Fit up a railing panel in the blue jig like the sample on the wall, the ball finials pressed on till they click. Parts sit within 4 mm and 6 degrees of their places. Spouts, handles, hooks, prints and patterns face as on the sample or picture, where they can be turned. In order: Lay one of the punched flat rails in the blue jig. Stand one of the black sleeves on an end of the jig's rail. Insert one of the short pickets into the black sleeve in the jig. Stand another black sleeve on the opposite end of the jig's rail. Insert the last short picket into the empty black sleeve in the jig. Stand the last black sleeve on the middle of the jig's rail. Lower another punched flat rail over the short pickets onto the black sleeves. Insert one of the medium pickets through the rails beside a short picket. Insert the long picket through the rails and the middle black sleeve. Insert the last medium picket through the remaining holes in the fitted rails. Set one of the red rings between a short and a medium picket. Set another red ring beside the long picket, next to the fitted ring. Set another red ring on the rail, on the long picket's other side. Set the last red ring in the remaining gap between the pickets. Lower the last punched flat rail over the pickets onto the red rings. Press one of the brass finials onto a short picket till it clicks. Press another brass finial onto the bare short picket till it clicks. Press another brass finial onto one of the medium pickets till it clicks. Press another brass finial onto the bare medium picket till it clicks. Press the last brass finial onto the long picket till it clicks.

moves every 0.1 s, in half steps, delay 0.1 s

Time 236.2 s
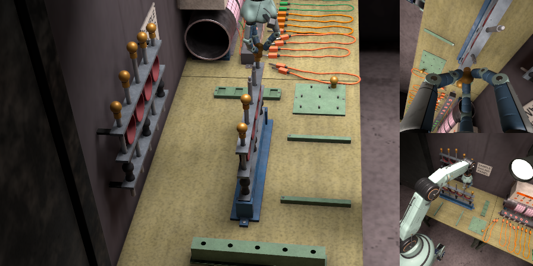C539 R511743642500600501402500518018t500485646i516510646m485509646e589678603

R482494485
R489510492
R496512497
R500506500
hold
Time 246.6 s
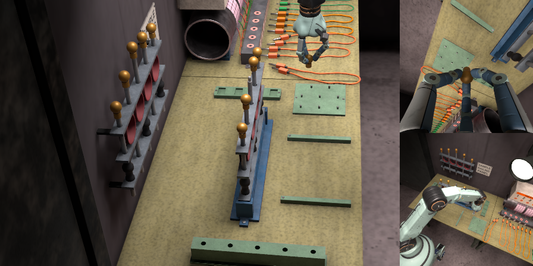C539 R548774673500600500401500517018t500483646i515509646m485509646e602674616

R447438435
R447442433
R446444431
R446446431
R444448431
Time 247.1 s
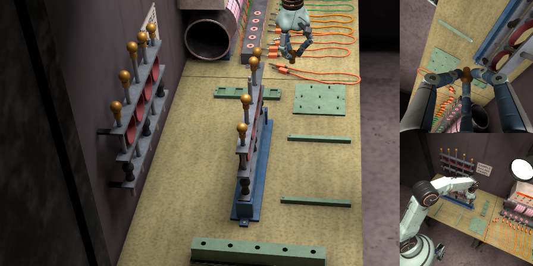C539 R533758654501600501401500517018t500483646i515509646m485509646e601670606

R444452431
R444452429
R442450428
R442452428
R444454429
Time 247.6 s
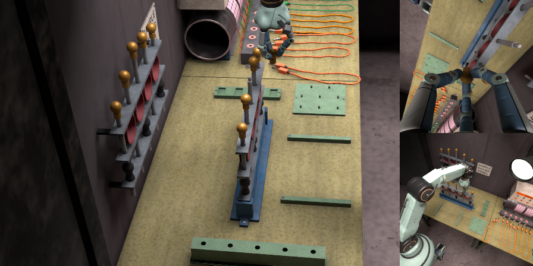C539 R519746637501600501401500517018t500483646i515509646m485509646e596671598

R446456431
R452460440
R459468451
R469480463
R478490472
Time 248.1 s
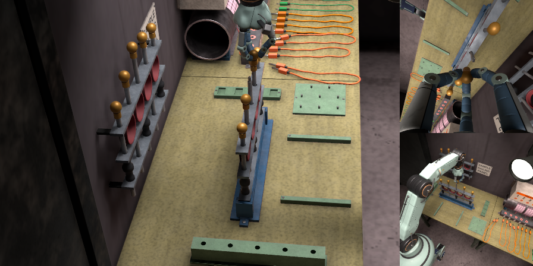C539 R507737622501600501401500517018t500483646i515509646m485509646e589675594

R486502484
R495512493
R498510498
R500504500
R500502500
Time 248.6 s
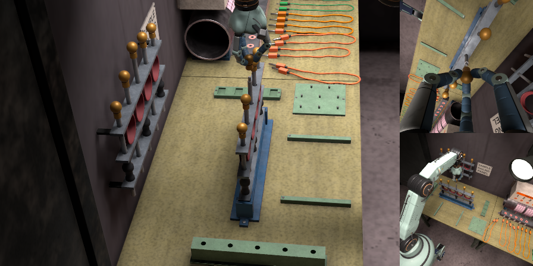C539 R505739619500600500401500517018t500483646i515509646m485509646e588676593

hold
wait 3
Rt501524486i471481479
hold
hold
R502514500
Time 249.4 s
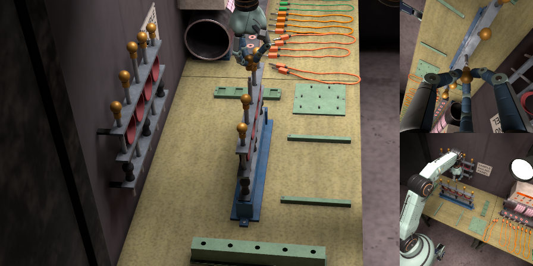C539 R505739619500600500401500517018t500483646i516508646m486509646e588676593

R502526500
R500526500
R500520500
R500516500
R500514500
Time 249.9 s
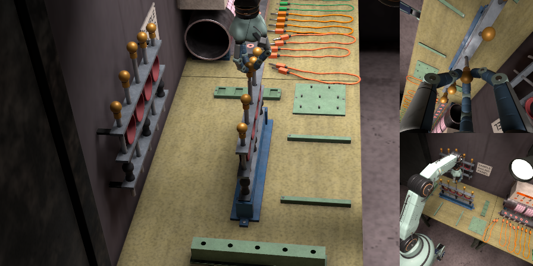C539 R505745619500600500401500517018t500483646i516508646m486509646e588676593

R500508500
hold
hold
R500508500
R500516500
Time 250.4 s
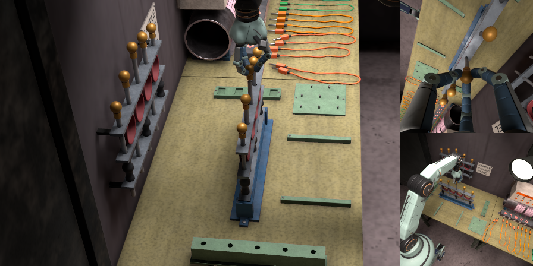C539 R505747619500600500401500517018t500483646i516508646m486509646e588676593

R500520500
R500520500
R500526500
R498532500i469483479
R498532500
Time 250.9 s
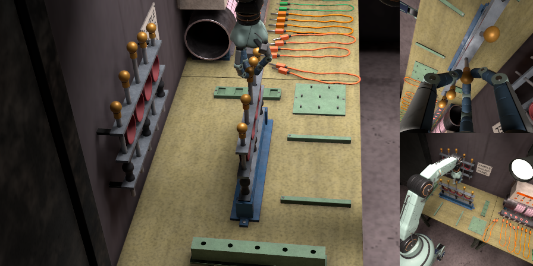C539 R505748619499600501401499517018t500484645i516509646m486509645e588676593

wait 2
R498520500t500512495i483490492m515491492
R498510500t500499500i499500500m501500500
R498504502t500498500i502501500m499501500
R500498502t500496500i503502500m497502500
R500496500t500490500i509505500m491505500
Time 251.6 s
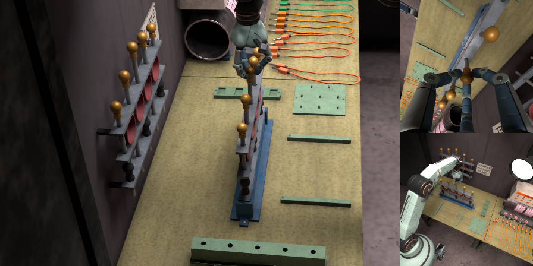C539 R505748619500600500401500517024t500481646i518511646m483511646e588676593

Rt500487500i511506500m488506500
Rt500491501i508504500m492504501
Ri503502500m496501501
hold
hold
hold
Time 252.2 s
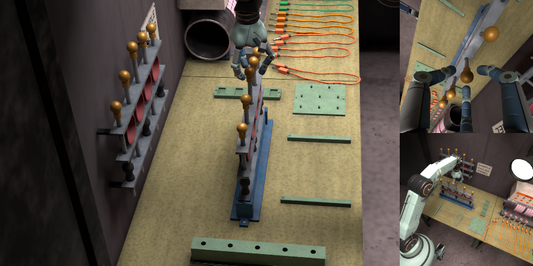C539 R505748619500600500401500517046t500469647i527516646m473516647e588676593

R500484500t500494500i505503500m495503500
R502466500t500488500i510505500m490506500
R521456497i509505500
R542454492
R567464488
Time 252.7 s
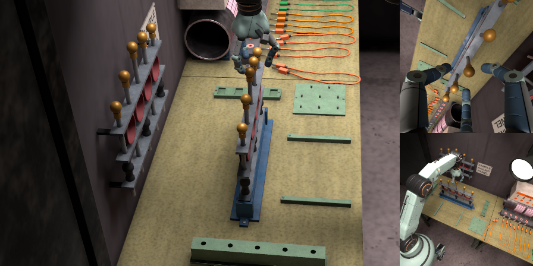C539 R509739619500600500401500517068t500458647i536521646m464521647e593672592

R581482486
R577490485
R563492487
R548494491
R535496495
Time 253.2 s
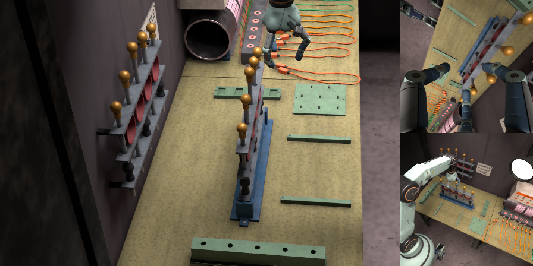C539 R529735615500600500401500517069t500457647i537521646m463521647e610660587

R525498496
R517498496
R509498497
R504500499
hold
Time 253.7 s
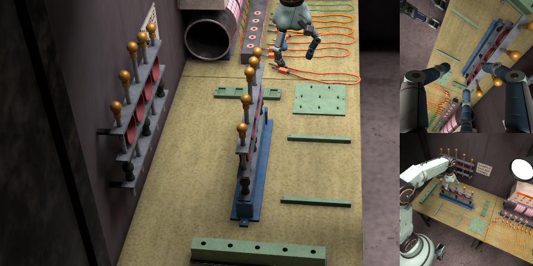C539 R532735614500600500401500517069t500457647i537521646m463521647e613658586

hold
hold
hold
hold
hold
